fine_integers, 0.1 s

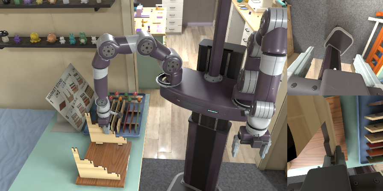R 296 -439 131, 0 0 -100, -91 -42 0, 6. L 269 252 313, 0 0 -100, 43 -90 0, 94. Base. Camera 999 246 1054, -69 -43 -59, -51 86 -4
29640,-43868,13129,-26489,16869,87,559,26896,25196,31255,-30593,-6971,45,9400,0,0,0

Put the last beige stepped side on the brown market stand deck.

29672,-44027,12465,-26483,16879,71,0,26874,25183,31262,-30593,-6969,37,9400,0,-1,-2
